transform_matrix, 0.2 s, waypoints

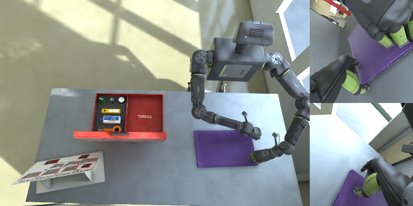R 401 182 850, 0 1 -100, -6 100 1, 35, tips 15 12 125, 15 81 125, 6 43 74, -10 40 66, -21 39 59. L 570 193 850, 24 1 -97, -5 100 0, 35, tips 15 -12 124, 15 -81 125, 6 -44 74, -10 -40 66, -21 -39 60. Base. Camera 812 -476 2278, -40 0 -92, -3 100 2
right matrix: -0.998 -0.056 0.002 0.401 -0.056 0.998 0.007 0.182 -0.003 0.007 -1.000 0.850; gripper: 0.035; thumb: 0.015 0.012 0.125; index: 0.015 0.081 0.125; middle: 0.006 0.043 0.074; ring: -0.010 0.040 0.066; little: -0.021 0.039 0.059
left matrix: -0.969 -0.048 0.243 0.570 -0.047 0.999 0.011 0.193 -0.243 0.000 -0.970 0.850; gripper: 0.035; thumb: 0.015 -0.012 0.124; index: 0.015 -0.081 0.125; middle: 0.006 -0.044 0.074; ring: -0.010 -0.040 0.066; little: -0.021 -0.039 0.060
base: 0.000 0.000 0.000

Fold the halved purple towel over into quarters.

right matrix: -0.998 -0.056 0.004 0.400 -0.056 0.998 0.008 0.181 -0.004 0.008 -1.000 0.830; gripper: 0.030; thumb: 0.015 0.017 0.125; index: 0.015 0.076 0.125; middle: 0.006 0.043 0.075
left matrix: -0.968 -0.048 0.246 0.570 -0.046 0.999 0.011 0.193 -0.246 0.000 -0.969 0.830; gripper: 0.030; thumb: 0.015 -0.017 0.124; index: 0.015 -0.076 0.125; middle: 0.007 -0.044 0.074
